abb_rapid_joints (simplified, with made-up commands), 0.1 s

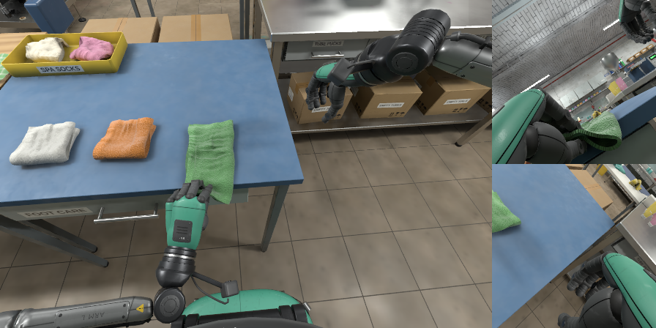R joints 80 69 -74 118 65 -60 33, 512 -207 921, 0 0 -100, 94 35 0, 32, tips 15 23 124, 21 70 125, 4 70 125, -13 70 121, -28 72 109. L joints 31 48 -93 120 -81 -77 111, 386 59 812, 86 -18 -48, -48 9 -88, 1, tips 15 -36 125, 21 -51 126, 2 -51 126, -13 -48 122, -27 -48 110. Torso joints 226. Base. Head -5 47. Camera 140 -7 1265, 57 -5 -82, -8 -100 1
T_ROB_R: MoveAbsJ [79.6,68.7,-73.8,118.0,64.5,-59.9,32.6], v10, fine, tool0;
T_ROB_R: g_MoveTo 31.6;
T_ROB_R: Set_thumb [15.2,23.2,124.4];
T_ROB_R: Set_index [20.8,69.7,125.2];
T_ROB_R: Set_middle [3.8,69.9,125.1];
T_ROB_R: Set_ring [-12.8,70.3,121.3];
T_ROB_R: Set_little [-27.6,72.3,109.0];
T_ROB_L: MoveAbsJ [31.1,48.2,-92.7,119.5,-81.3,-76.9,111.5], v10, fine, tool0;
T_ROB_L: g_MoveTo 0.5;
T_ROB_L: Set_thumb [15.2,-35.5,125.0];
T_ROB_L: Set_index [21.1,-51.2,125.9];
T_ROB_L: Set_middle [2.2,-50.9,125.7];
T_ROB_L: Set_ring [-12.8,-48.2,122.2];
T_ROB_L: Set_little [-27.3,-48.5,109.6];
Set_torso [226.4];
Set_base [0.0,0.0,0.0];
Set_head [-4.6,47.0];

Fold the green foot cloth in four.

T_ROB_R: g_MoveTo 31.5;
T_ROB_R: Set_thumb [15.5,22.6,124.3];
T_ROB_R: Set_index [20.8,69.6,125.2];
T_ROB_R: Set_middle [3.8,69.8,125.1];
T_ROB_R: Set_ring [-12.9,70.1,122.1];
T_ROB_R: Set_little [-27.5,72.4,108.9];
T_ROB_L: MoveAbsJ [31.3,48.8,-92.4,120.6,-80.4,-76.5,110.8], v50, fine, tool0;
T_ROB_L: g_MoveTo 0.0;
T_ROB_L: Set_thumb [20.3,-77.0,102.7];
T_ROB_L: Set_index [18.4,-26.4,113.7];
T_ROB_L: Set_middle [4.8,-38.9,118.8];
T_ROB_L: Set_ring [-12.6,-47.3,121.9];
T_ROB_L: Set_little [-27.2,-48.4,109.6];
